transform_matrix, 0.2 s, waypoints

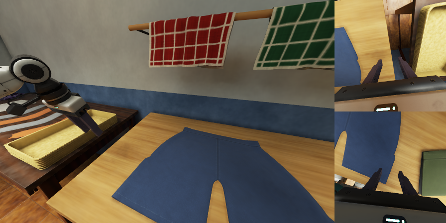R 352 -370 943, 9 1 -100, 17 -99 0, 60. L 448 419 939, 34 -3 -94, 9 100 0, 60. Base. Head 15 25. Camera 160 24 1203, 88 23 -42, 26 -97 0
right matrix: 0.982 0.165 0.088 0.352 0.165 -0.986 0.013 -0.370 0.089 0.001 -0.996 0.943; gripper: 0.060
left matrix: -0.934 0.092 0.344 0.448 0.086 0.996 -0.032 0.419 -0.346 0.000 -0.938 0.939; gripper: 0.060
base: 0.000 0.000 0.000
head: 0.261 0.435

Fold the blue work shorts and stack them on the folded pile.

right matrix: 0.982 0.166 0.087 0.352 0.165 -0.986 0.013 -0.370 0.088 0.001 -0.996 0.943
left matrix: -0.935 0.092 0.343 0.448 0.086 0.996 -0.032 0.419 -0.345 0.000 -0.939 0.939
base: 0.017 0.000 -0.001
head: 0.261 0.434
